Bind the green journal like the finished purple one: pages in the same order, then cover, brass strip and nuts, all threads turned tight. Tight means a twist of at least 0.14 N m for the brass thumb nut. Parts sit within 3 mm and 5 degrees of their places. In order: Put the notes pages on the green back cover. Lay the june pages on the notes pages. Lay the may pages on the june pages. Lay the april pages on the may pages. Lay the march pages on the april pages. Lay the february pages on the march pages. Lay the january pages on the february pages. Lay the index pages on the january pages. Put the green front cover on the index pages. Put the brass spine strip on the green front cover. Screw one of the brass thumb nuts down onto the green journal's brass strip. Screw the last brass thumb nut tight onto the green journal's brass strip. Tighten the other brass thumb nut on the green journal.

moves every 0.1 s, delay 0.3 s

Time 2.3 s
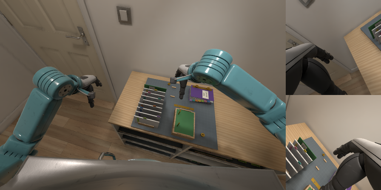C556 R539601326500600500506500600096t515488623i521606624m504606625e601579274 L445611323500600500494500400096t515512623i521394624m504394625e401601253 E503555

R500520500e493532500 L500520500e500522502
R500517500e492531502 L500517500e500522504
R500511499e491527503 L500511500e501518506
Re492516501
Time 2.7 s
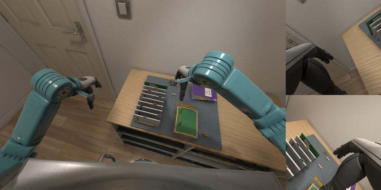C556 R539601324500600500506500600096t515488623i521606624m504606625e598583272 L445611321500600500494500400096t515512623i521394624m504394625e401601252 E503555

hold
hold
hold
L500501500
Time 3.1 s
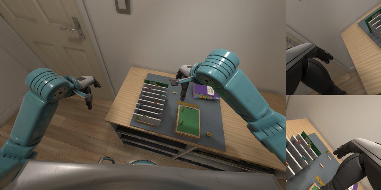C556 R539598322500600500506500600096t515488623i521606624m504606625e595588271 L445609319500600500494500400096t515512623i521394624m504394625e402603252 E503555

E496499
E476496
E446491
E419486
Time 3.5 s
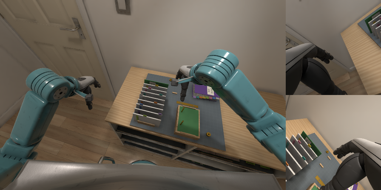C556 R539599323500600500505500600096t515488623i521606624m504606625e594588271 L444609319500600500495500400096t515512623i521394624m504394625e402603252 E503555

E410484
E424487
E453492
hold
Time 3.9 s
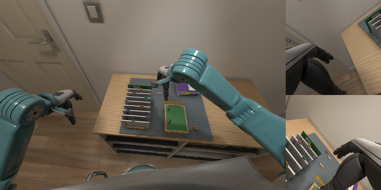C553 R510600330500600500477500597096t515488623i521606624m504606625e578589296 L421610299500600500523500403096t515512623i521394624m504394625e399604223 E486552

hold
hold
hold
hold
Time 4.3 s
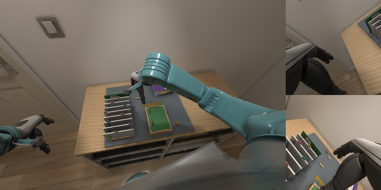C551 R493601330500600500461500592096t515488623i521606624m504606625e566590308 L410611285500600500539500408096t515512623i521394624m504394625e401604206 E477550

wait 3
Ri501500500m501500500
Ri502500500m502500500
hold
hold
Ri501500500
hold
hold
R496504497500501500500t500503501i500493501m500496500
R493507493500502500500t500509501i500488501m500491500
R492509492500502500500t500511501i500486501m500488500
R492508492500502500500t500512500i500488500m500488500
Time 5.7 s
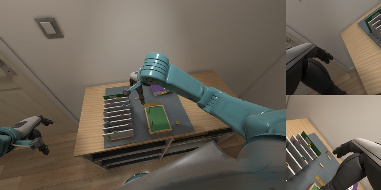C551 R493601330500600500461500592096t515488623i524605624m506606625e566590308 L410611285500600500539500408096t515512623i521394624m504394625e401604206 E477550

R493508493500503500500t500511500i500489500m500488500
R492509493500503500500t500512500i500489500m501488500
R492509492500503500500t500514500i500489500m501488500
R492509492t500512500i500488500m500488500
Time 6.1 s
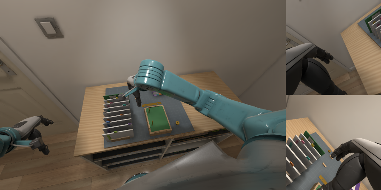C551 R490604326500600500464500593075t515501624i524589626m506593625e562593306 L410611285500600500539500408096t515512623i521394624m504394625e401604206 E477550

R492508492500502500500t500511500i500488500m500488500
R493508493500502500500t500510500i500487500m500488500
R492508493500503500500t500509500i500487500m500488500
R492509492500503500500t500510500i500494500m500488500
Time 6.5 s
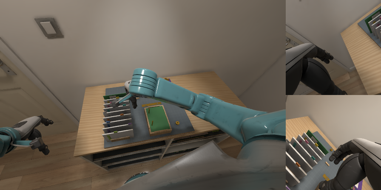C551 R487608324500600500468500595049t515514624i524577626m507580625e559594305 L410611285500600500539500408096t515512623i521394624m504394625e401604206 E477550

R492509492500502500500t500510500i500494500m500492500
R493509493500502500500t500510500m500494500
R493509493500502500500t500503499i500495499m500498499
R493509492500503500500t501512496i499491497m499492497
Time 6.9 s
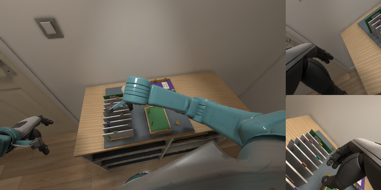C551 R483611320500600500472500596024t515525625i524562626m507565626e555597303 L410611285500600500539500408096t515512623i521394624m504394625e401604206 E477550

R493509492t500501500i500499500m500499500
R492508493500502500500t501509498i499497499m500496499
R492509493500502500500t501515495i499494498m500494497
R493509493500502500500t500498500i500502500m500501500
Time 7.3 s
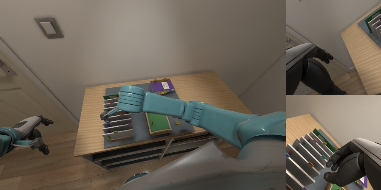C551 R480616317500600500475500597004t516537623i523555624m506557624e551599300 L410611285500600500539500408096t515512623i521394624m504394625e401604206 E477550

R493509493500502500500t499493503i501505502m500504502
R493510493500502500500i501505501
R493510494
R494510494500501500500t500499500
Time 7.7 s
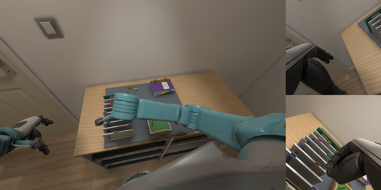C551 R477619314500600500478500597000t516544621i523554624m506553623e549601298 L410611285500600500539500408096t515512623i521394624m504394625e401604206 E477550

R494511494
R494511493500501500500
R494511494500501500500
R494510495
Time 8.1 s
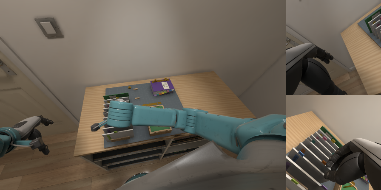C551 R474624311500600500480500598008t515535625i524558625m506559625e546603295 L410611285500600500539500408096t515512623i521394624m504394625e401604206 E477550

R494511495500501500500e497502497
R495511495e498502498
R497509497
R499507499
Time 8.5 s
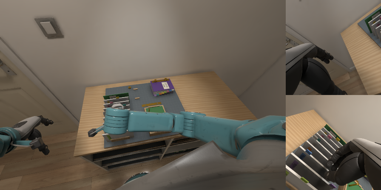C551 R471628309501600500481500598008t515535624i524559625m506559625e545604293 L410611285500600500539500408096t515512623i521394624m504394625e401604206 E477550

hold
hold
hold
R501509500500500501500
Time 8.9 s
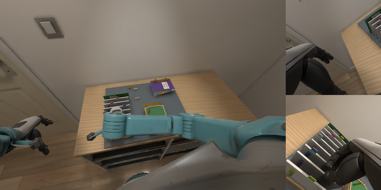C551 R470632307500600500482500598009t515535624i524559625m506559625e544605292 L410611285500600500539500408096t515512623i521394624m504394625e401604206 E477550

R501517500
R501517499
R500512500
R500507500
